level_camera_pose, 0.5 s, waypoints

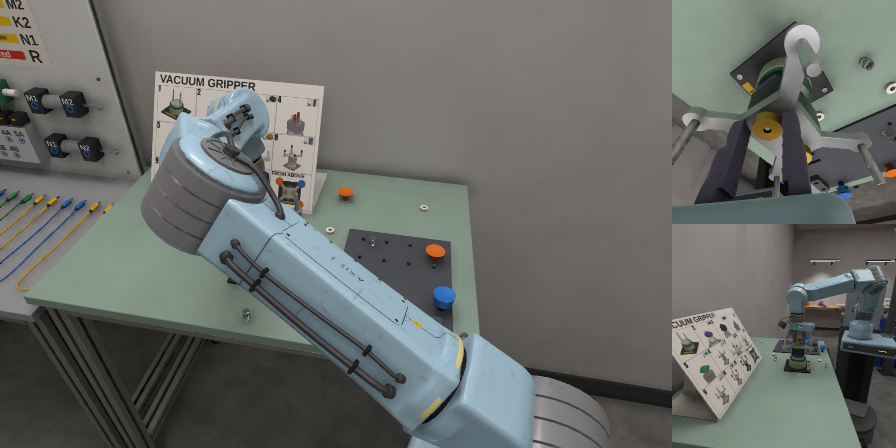R -157 515 684, 0 100 1, 55 -1 84, 31. Base. Camera 651, 1 62 78, 100 -2 0
R461629421500600501555499584031 B500500500

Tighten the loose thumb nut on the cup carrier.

R457629421499600501448499585031
